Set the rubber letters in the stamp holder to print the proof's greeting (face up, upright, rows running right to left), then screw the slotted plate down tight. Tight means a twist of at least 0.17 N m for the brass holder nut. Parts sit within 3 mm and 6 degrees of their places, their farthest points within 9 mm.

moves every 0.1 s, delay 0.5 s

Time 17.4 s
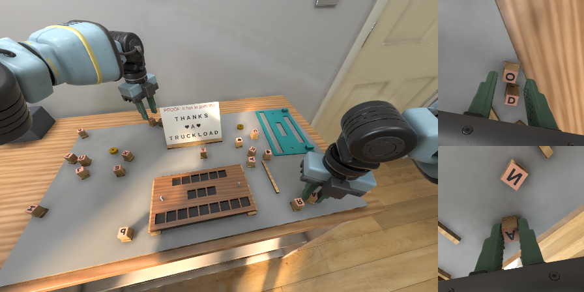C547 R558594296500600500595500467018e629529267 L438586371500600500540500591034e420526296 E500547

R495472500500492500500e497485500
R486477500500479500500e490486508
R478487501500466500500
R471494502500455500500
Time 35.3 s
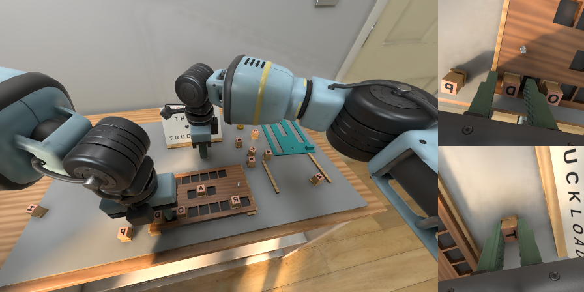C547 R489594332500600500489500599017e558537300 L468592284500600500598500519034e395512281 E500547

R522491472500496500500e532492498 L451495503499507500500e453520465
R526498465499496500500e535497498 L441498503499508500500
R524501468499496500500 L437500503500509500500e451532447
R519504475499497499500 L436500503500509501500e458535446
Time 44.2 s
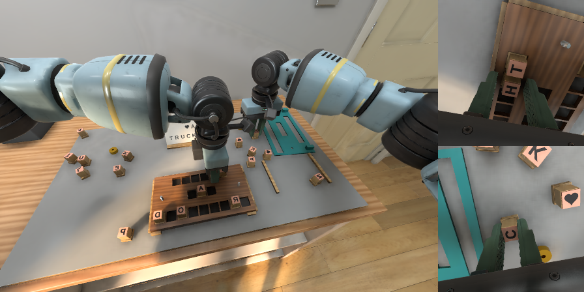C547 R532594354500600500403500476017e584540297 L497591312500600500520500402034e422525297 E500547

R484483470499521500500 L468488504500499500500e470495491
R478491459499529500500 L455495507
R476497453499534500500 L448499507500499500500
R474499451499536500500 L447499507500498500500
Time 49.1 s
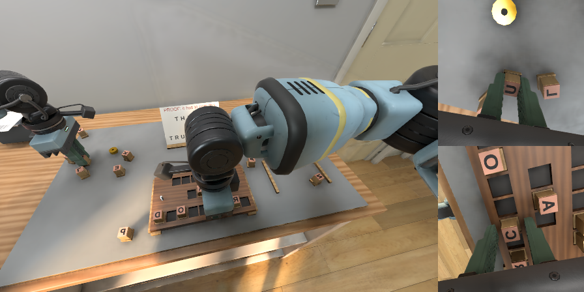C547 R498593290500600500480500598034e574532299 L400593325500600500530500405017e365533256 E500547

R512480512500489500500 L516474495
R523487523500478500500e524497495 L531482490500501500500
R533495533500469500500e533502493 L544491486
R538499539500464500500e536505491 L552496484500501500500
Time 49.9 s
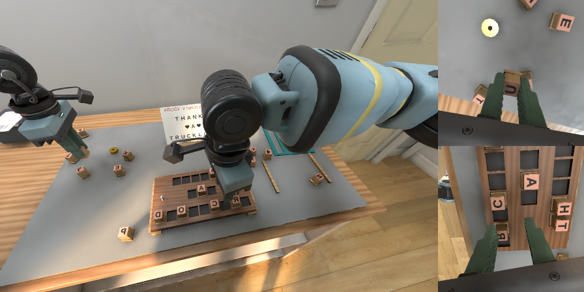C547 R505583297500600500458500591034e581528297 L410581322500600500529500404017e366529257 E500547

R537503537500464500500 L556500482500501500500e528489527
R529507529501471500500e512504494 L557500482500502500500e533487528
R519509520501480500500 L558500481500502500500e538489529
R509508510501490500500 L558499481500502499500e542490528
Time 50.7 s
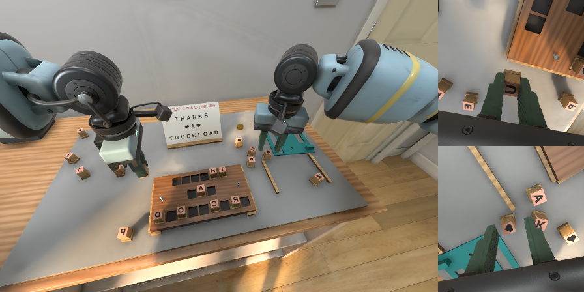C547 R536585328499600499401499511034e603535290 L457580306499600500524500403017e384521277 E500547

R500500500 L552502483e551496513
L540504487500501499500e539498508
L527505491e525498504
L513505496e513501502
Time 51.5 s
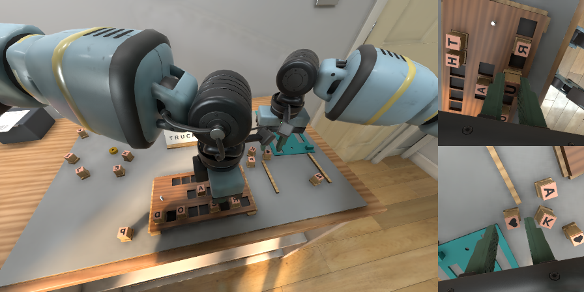C547 R538587330500600500400500505034e603536289 L502581291500600500520500402017e425515295 E500547

R500506500 L500507500
R499511500 L500513500500501500500
R499514501 L500515500
R499513501 L500513500
R500511500 L500511500
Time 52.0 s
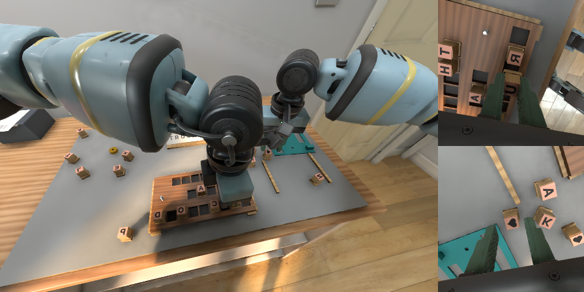C547 R538587330500600500400500505034e604535289 L505582291500600500520500402017e428515295 E500547

R500507500500500500466 L500509500
R500504500 L500508500
L500507500
hold
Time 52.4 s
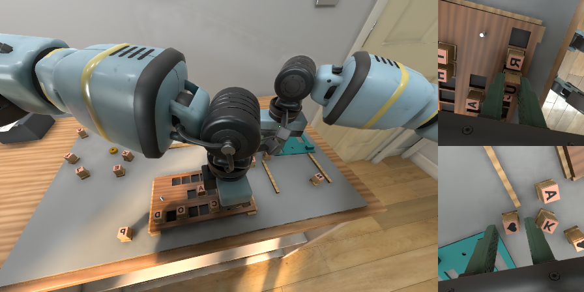C547 R538591330500600500400500505034e604537290 L505586291500600500519500402017e429518296 E500547

hold
hold
hold
L500501500500500500517
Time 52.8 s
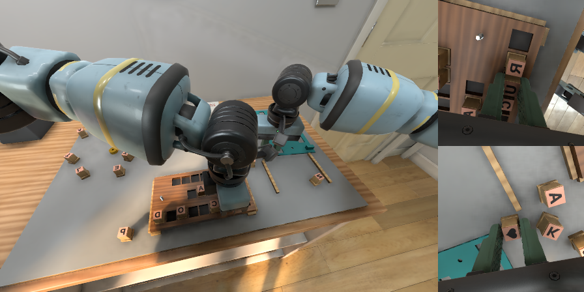C547 R538594330500600500400500505018e603539290 L505591291500600500519500402017e429520296 E500547

hold
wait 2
L499497500
L500490500
R500496500 L498483501500501500500
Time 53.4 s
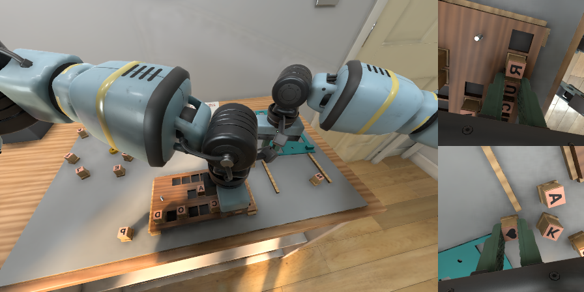C547 R538594330500600500400500505017e603539290 L505591291500600500519500402019e429520297 E500547

R500488500 L495478503500504500500
R499478499500501500500 L486480508500511499500
R496472497500503500500e498484500 L472487515500522500500
R487474491500511499500 L459494521499532500500
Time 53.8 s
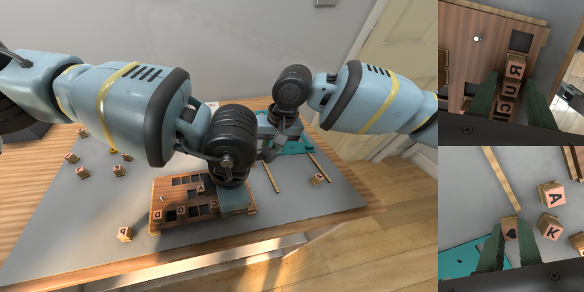C547 R538594330500600500400500505017e603539290 L505591291500600500519500402034e429520297 E500547

R476482483500522499500 L450498526499538500500
R466491476499530500500 L446500528500541500500e452512486
R459497471499536500500 L447500528500542500500e455510483
R457499469500539500500 L449500527500541500500
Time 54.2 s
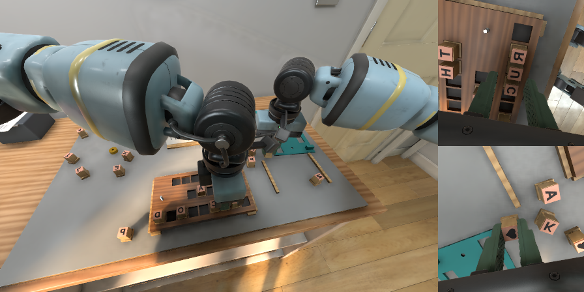C547 R538589330499600500400499506017e603537290 L502583292501600500512500401034e425517295 E500547

R457500469500540500500e470492510 L449501527500541500500
R458500470499539500500e468490509 L449500527500540500500e468514482
R459501471499538500500e467492508 L450500526500540500500
R462502473500535501500e468496507 L451501526500539500500
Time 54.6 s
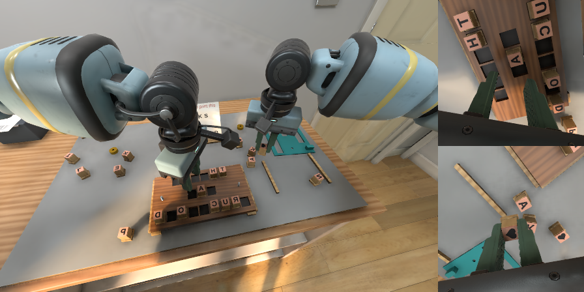C547 R529582324500600500406500534017e599532292 L482582303501600500460500408034e406522291 E500547

R471503479500527501500e474496504 L452500526500539500500
R479505485499520500500 L454503525500538500500
R489505492499511500500 L462507520500531501500
R496503498500504500500 L473509514500522501500
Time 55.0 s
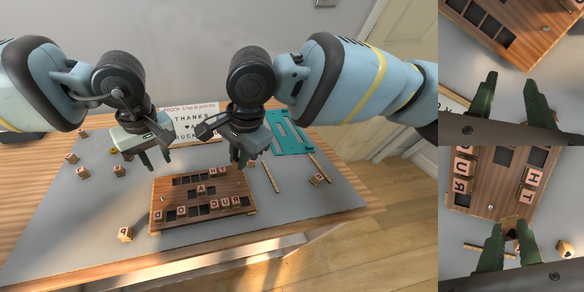C547 R510581311500600500440500580017e586529296 L460582315501600500415501447034e389527283 E500547

R500502500 L486510507500512500500
L496508503
L500504501501501500500
hold
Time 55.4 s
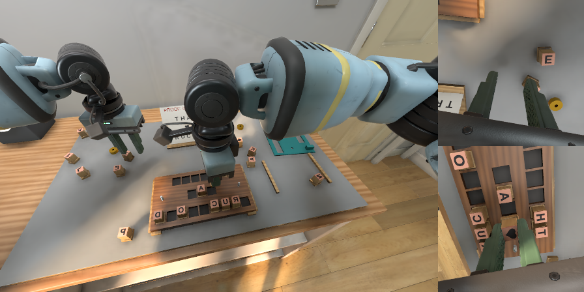C547 R497582301500600500477500597017e574527298 L439582326501600500400501501034e380531276 E500547

hold
R501506500 L500505500
R501512501 L499511500
R500515501 L499514500
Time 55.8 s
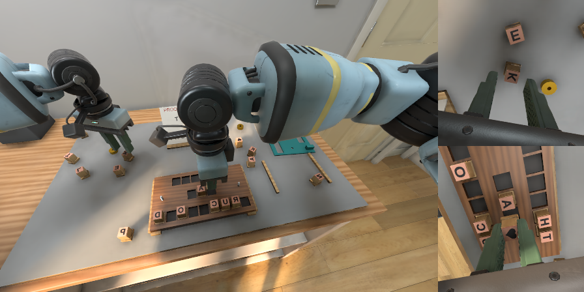C547 R496583300500600500480500598017e573527298 L431585329500600500402501521034e378533274 E500547

R500514500 L499513500
R500511500 L499510499
R500509500 L500507499500500500466
R500507500 L500504500
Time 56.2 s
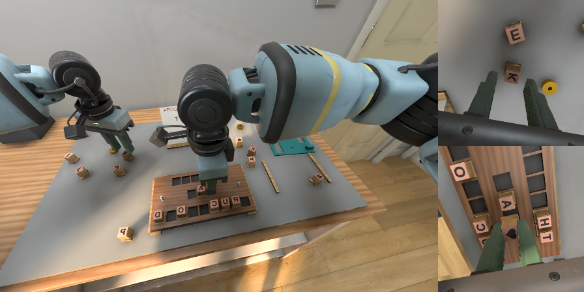C547 R496584300500600500480500598017e573528298 L431587330500600500402500522034e377534274 E500547

R500506500
R500504500
hold
hold
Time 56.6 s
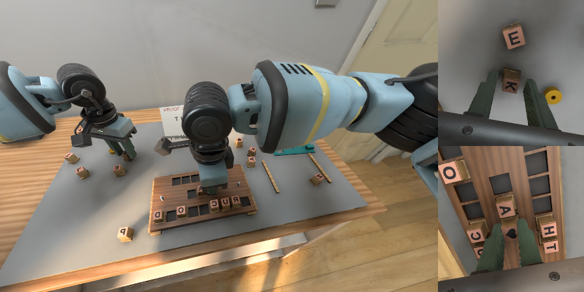C547 R496590300500600500480500598017e573531299 L431592329500600500402500522034e377536273 E500547

R500501500500500500500
R500501500500500500517
hold
hold
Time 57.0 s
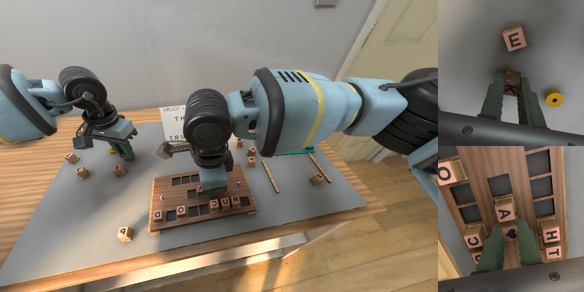C547 R496592301500600500480500598017e573533299 L431593329500600500402500522017e377537274 E500547

hold
R500499500 L500499501
R500493500 L500492501
R500486500 L501483500
R502480502500497500500 L504475497500497500500e502487501
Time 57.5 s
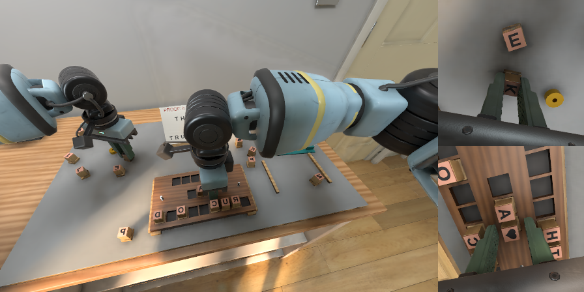C547 R496592300500600500480500598034e573533299 L431593329500600500402500522017e377537274 E500547

R507478505500491500500 L509472494499492501500e503485502
R517483513500478500500 L521477486500480501500e506488504
R526491521500464500500 L534486477500468500500e509490507
R531498524500457500500 L541495473500462500500e511491509
R532499525501455500500 L543499472500461500500
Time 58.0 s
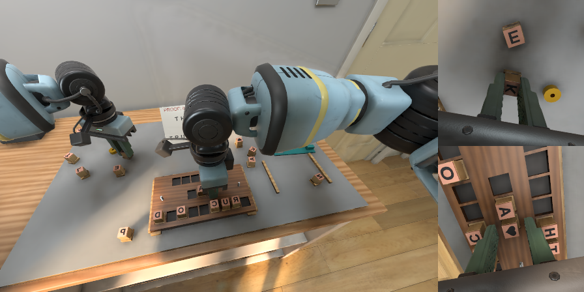C547 R496590300500600500480500598034e573531299 L431590330500600501402500522017e377535273 E500547

R532501526501454500500e527504493 L543501471500459500500
R531502525500455500500 L543500471500459500500
R530502524500458500500 L543500471500459500500
R524505519500466500500 L543500471500459500500e529485516
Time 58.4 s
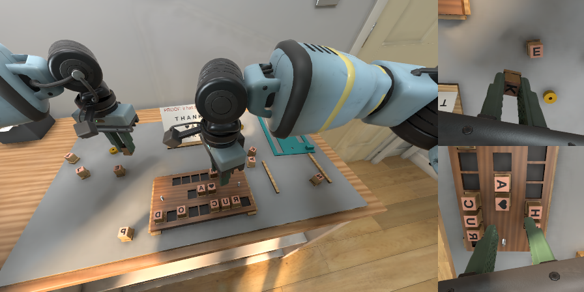C547 R503583306500600500451500587034e579529298 L439580324500600500400500494017e380530275 E500547

R518508514501474500500 L543499472500459500500e532480515
R511509508501483500500 L543500471500459500500e535483515
R505507504 L544500471501459500500e538486515
R501506501500498500500 L541502472501460500500e538488513
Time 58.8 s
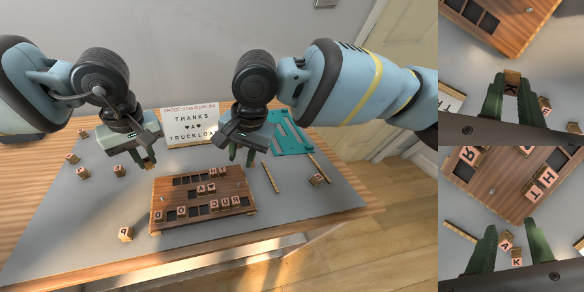C547 R516583317500600500408500539034e590532295 L458581312499600500420500439017e387527281 E500547

R500503501 L534503477500467499500e533490509
L523505484500477499500
L512505493500488500500
L504503498500496500500
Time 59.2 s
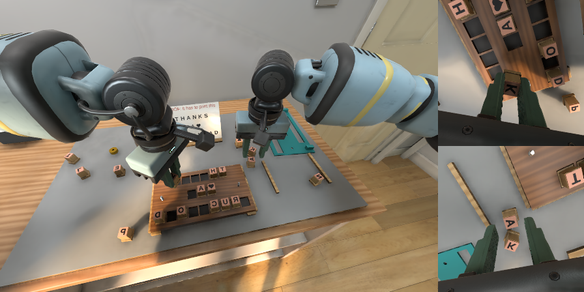C547 R524586323499600500400499499034e596535293 L477580299499600500469500405017e401520288 E500547

hold
hold
R499505500 L499506500
R499510500 L499512500
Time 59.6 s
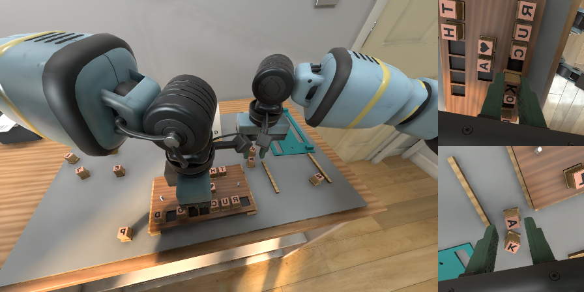C547 R525587323499600500400499497034e596536293 L490581290500600500513500401017e415515292 E500547

R499514500500499499500 L499515500
R500513500 L499514500
R500511500e500502500 L499511500
R500507500500500500466 L500509500
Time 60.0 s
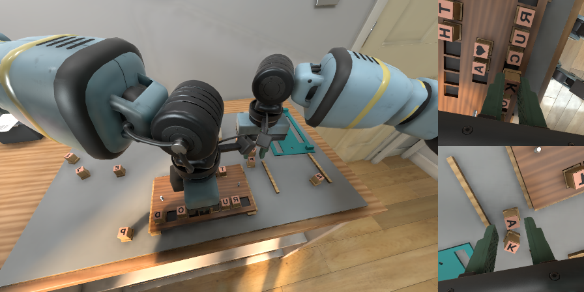C547 R525587323499600500400499497034e596536293 L492582288500600500519500402017e416516293 E500547

R500503500 L500508500
L499509500
hold
L499504501500499500500
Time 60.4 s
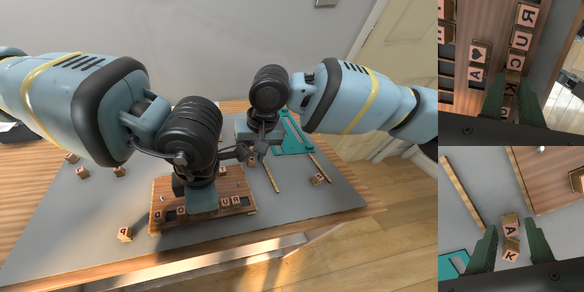C547 R524592323500600500400500497034e595538294 L492588288500600500519500402017e416519294 E500547

hold
hold
hold
hold
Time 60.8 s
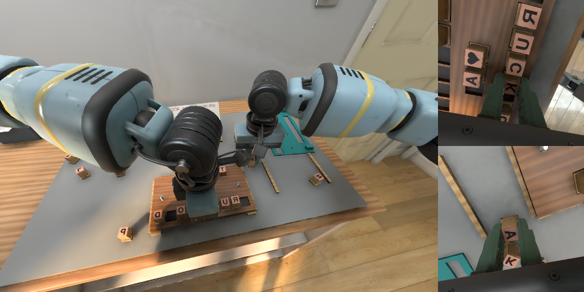C547 R524594323500600500400500497017e595539294 L492591288500600500519500402017e416521294 E500547

L499504501500500501517
hold
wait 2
L500495500
L500489500
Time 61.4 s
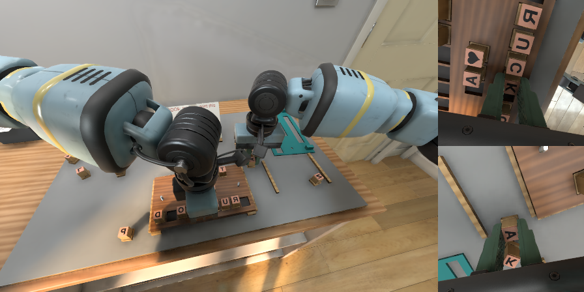C547 R524594323500600500400500497017e595539294 L492591288501600500520500402017e416521294 E500547

R500496500 L499483501500499500500
R500488500 L496478502500496500500
R498479500500502500500 L485480505500488500500
R496472498500505500500 L469487511500477500500e469491486
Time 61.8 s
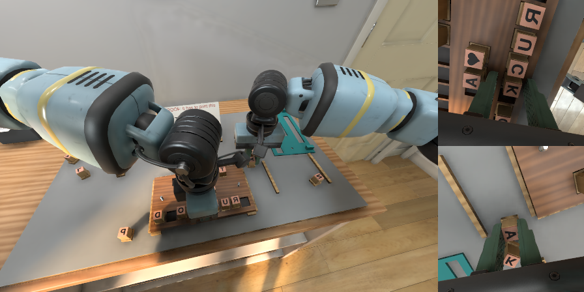C547 R524594323500600500400500497017e595538294 L492592289500600500520500402034e417521294 E500547

R487473495500515500500 L456495517500467500500e457495481
R474482490500530500500 L448499520500461500500e452498476
R464491487499541500500 L445500520500458500500
R460497486499547500500e469490508 L448500519500460500500
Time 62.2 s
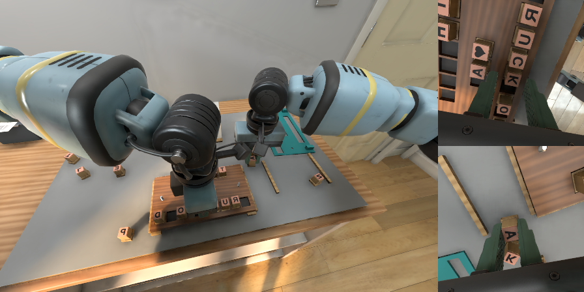C547 R524592323500600500400500497017e595538293 L491585289500600500522500402034e415518293 E500547

R459500485500549500500 L450500519500462501500
R459501484500550500500 L450500520500462501500
R460502484500548501500 L448500520500460501500
R467503488500540501500e472496503 L446500521501458501500
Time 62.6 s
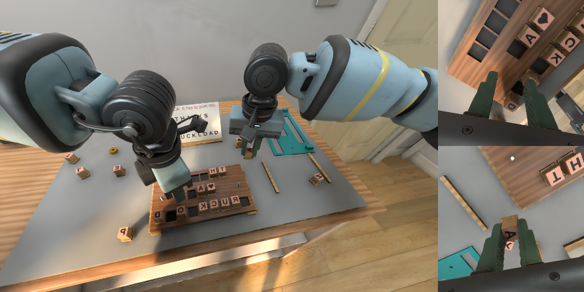C547 R519582321500600500402500521017e591532295 L474582295500600500562500422034e398515285 E500547

R477504492500529500500 L444500521501457501500
R488504495499516500500 L444500522500457500500e479506474
R496504498 L443500522500457501500
R500503500500501500500 L444500522500457501500
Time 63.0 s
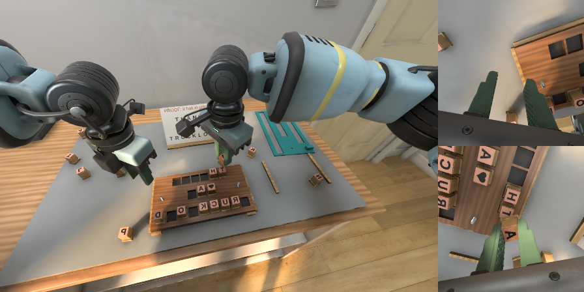C547 R501582315500600500439500579017e576529298 L452582304500600500595500470034e381518274 E500547

L444500522500456501500
L444501522500457501500
R500500500 L447502521500460501500e496503494
L458506516500468501500e498502497
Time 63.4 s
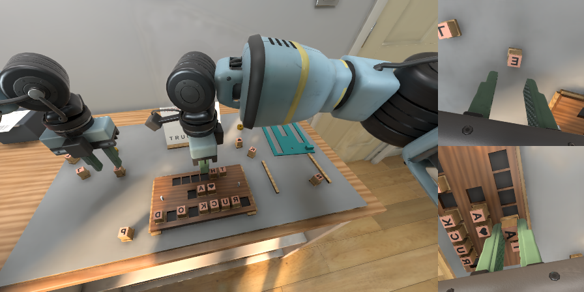C547 R491583311500600500479500598017e567528299 L428582313501600500594499533034e370522262 E500547

L472510511501478501500e499502499
L486510506501489501500
L495508503500496500500
hold
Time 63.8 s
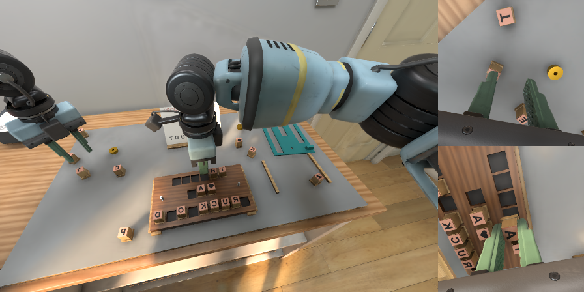C547 R491583311500600500480500598017e567529299 L404582322500600500556500583034e366525255 E500547

L501502500
hold
hold
R500506500 L499505500
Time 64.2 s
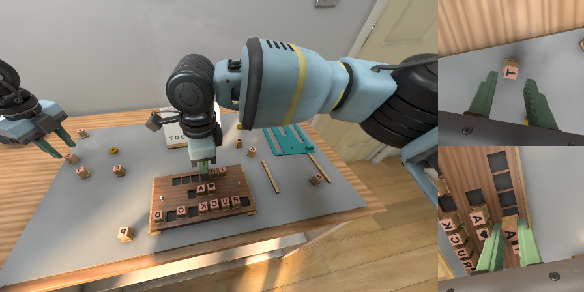C547 R491584311500600500480500598017e567529299 L390585327500600500523500597034e365526254 E500547

R500512500 L499510499501499500500
R500514500 L499514499
R499513500 L499513499500499500500
R499512500 L499511500
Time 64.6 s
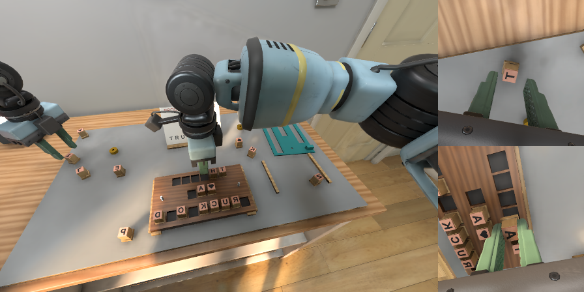C547 R491584311500600500480500598017e567529299 L390587328500600500522500597034e365527255 E500547

R500510501 L500507500500500500466
R500507501 L500503500
R500507500 L500501500
R500504500
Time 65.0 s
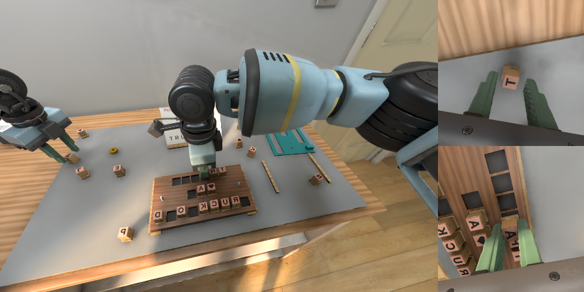C547 R491588311500600500480500598017e567531299 L389591327500600500522500598034e364528254 E500547

hold
hold
hold
hold
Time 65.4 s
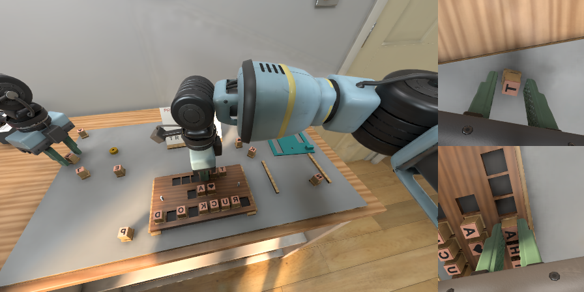C547 R490592311500600500480500598017e567533300 L389593327500600500521500598034e364529255 E500547

hold
R500501500500501500517
hold
R500501500500500500500
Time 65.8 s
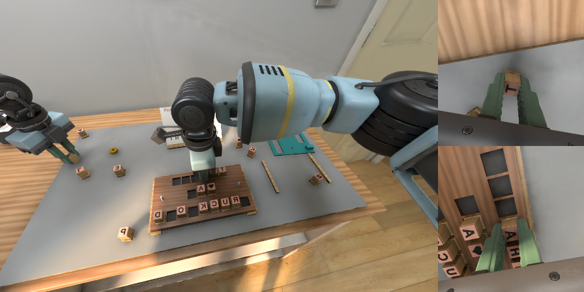C547 R491592311500600500480500598017e567534300 L389593327500600500521500598017e364529255 E500547

hold
R500496500 L500496500
R500489500 L500488500
R502482500500501500500e501488499 L502479499500501500500
R506478499500503500500e506485498 L506472498500503500500e501490498
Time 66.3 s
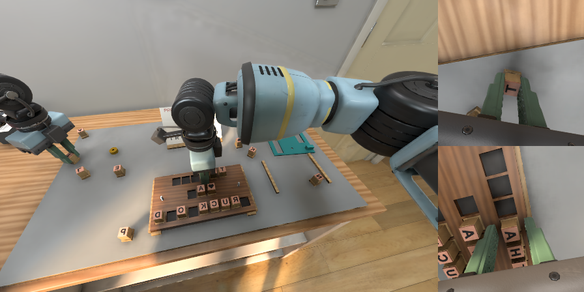C547 R491593311500600500481500598034e567534300 L389593327500600500521500598017e364529255 E500547

R518480499500509500500e519487497 L517473495500510500500
R536487500500518500500e535491496 L534480492500521500500
R552496499500526500500e550496491 L549492487499530500500
R562499498500532500500e559498486 L559497485499536500500
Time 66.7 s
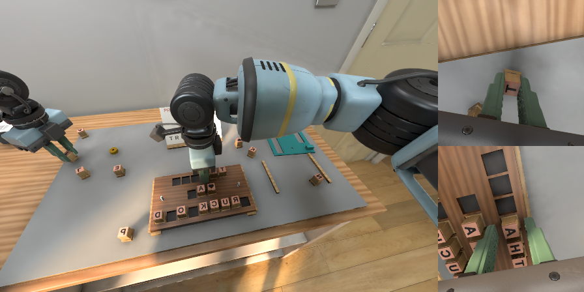C547 R491590311500600500481500598034e567533299 L389590327500600500522500598017e364528254 E500547

R566500498499534500500e561498480 L562499483500538500500
R567500498499534500500 L563500483500539500500
R567500498500535500500 L563501483499539499500
R567500498500535500500 L564500483499539499500
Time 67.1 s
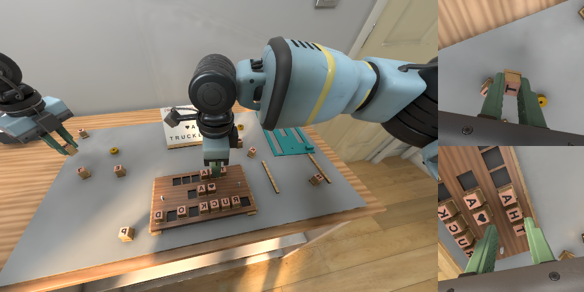C547 R502583311500600500500500600034e575528298 L400581325500600501542499591017e365524255 E500547

R567501498499534500500e551503461 L564500483500539499500e529489529
R565502498499533499500e545503459 L564500483500539499500e533489530
R556504498500529499500e536505463 L563500484500539499500e539490531
R542508499500522499500 L563500484500539500500
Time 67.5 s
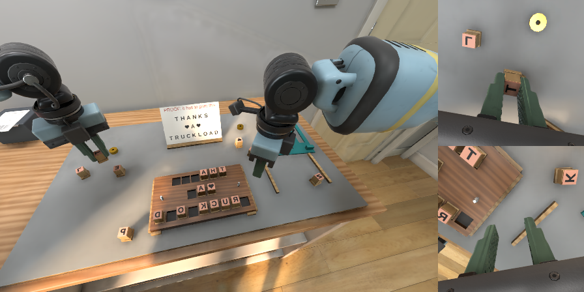C547 R529583310500600500548500588034e601527290 L426580317499600500585501553017e371521262 E500547

R525510500500513500500 L563500484500539500500
R511510500500506500500 L563501483499539500500
R503507500 L563500484499539499500
L564500484500539499500e556499520
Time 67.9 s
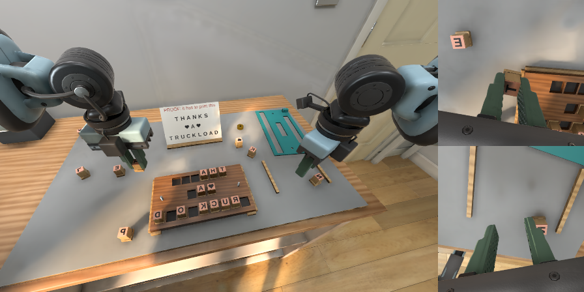C547 R557583309500600500584500554034e623529274 L454580310500600500600500497017e383517275 E500547

L563500484500538499500e558501516
L562500483500538499500e558504512
L553502486500533499500e550505507
L540505490500525500500
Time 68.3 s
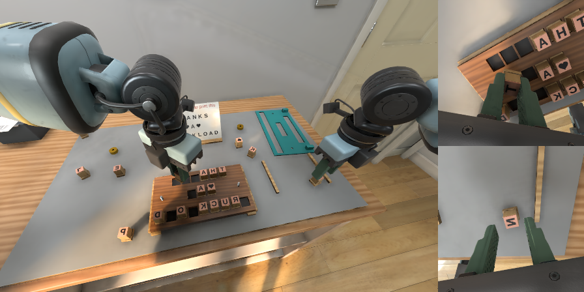C547 R567587308500600500592500538034e631532265 L481580303499600500582501442017e403515288 E500547

L523505494500515500500
L510504497
L502503500500501499500
hold
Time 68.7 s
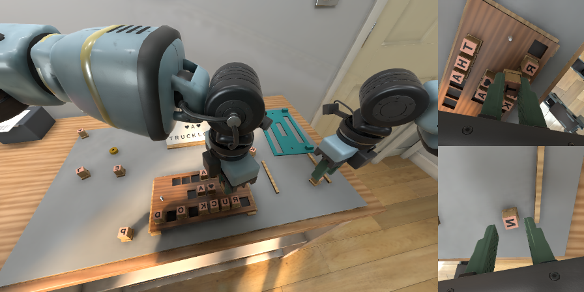C547 R567588308500600500592500539034e631532265 L508581296500600500538500407017e429516295 E500547

hold
hold
R500505500500499500500 L500506499
R500510500 L500511499
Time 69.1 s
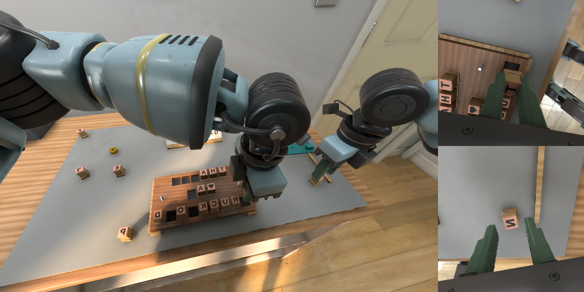C547 R567587308500600500592500539034e631532265 L517582293500600500520500402017e441518296 E500547

R500513500500499500500 L500514499
R500513500500499500500 L499514500
R500511500 L499512500
R500508500500499500466 L500509500
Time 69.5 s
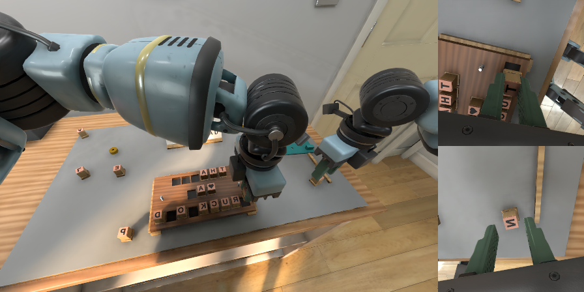C547 R567588309500600500592500539034e631532265 L517583294500600500520500402017e440518296 E500547

L500507500
R500501500500500500500 L500506500
L500504500
hold
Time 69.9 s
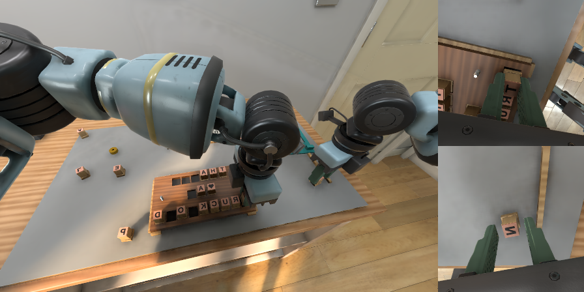C547 R567593309500600500592500540034e631534265 L517589293500600500520500402017e441521297 E500547

hold
hold
hold
L500501500500500500517
